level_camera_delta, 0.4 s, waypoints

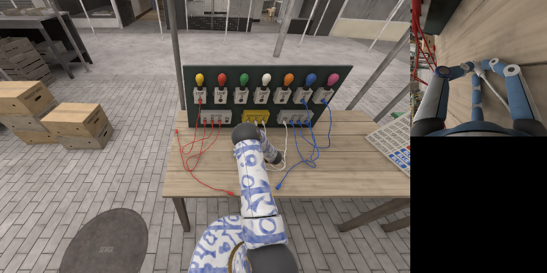R 199 760 618, -54 56 63, 36 83 -43, 20, tips 0 -18 146, 17 3 145, -18 4 145. Base. Head 0 46. Camera 774, 0 72 70, 100 0 0

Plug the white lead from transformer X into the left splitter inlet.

R499504501500500500491t500502500i493502501m507502501 B500499500 E499500
